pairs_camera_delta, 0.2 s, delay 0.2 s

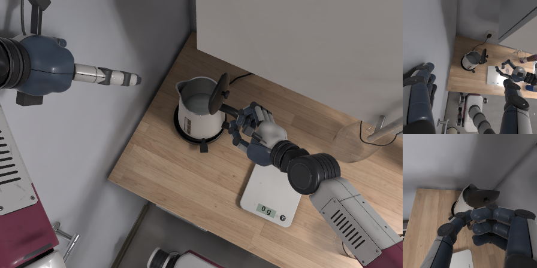R 81 -21 786, -54 -40 74, 50 -86 -10, 0, tips 0 0 145, 23 11 109, 0 11 108, -23 11 109. L -178 -108 542, 35 -16 92, 91 31 -29, 126, tips 0 76 145, 23 -74 147, 0 -74 147, -23 -74 147. Camera 1088, 0 -29 -96

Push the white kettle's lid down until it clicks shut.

R: position x=-7 y=-39 z=+47 rotation rx=-5.8 ry=-9.9 rz=+12.9 thumb thumb_x=+0 thumb_y=+0 thumb_z=+0 index index_x=+0 index_y=+0 index_z=+0 middle middle_x=+0 middle_y=+0 middle_z=+0 ring ring_x=+0 ring_y=+0 ring_z=+0 | L: position x=+0 y=+0 z=+0 rotation rx=-0.1 ry=+0.0 rz=+0.0
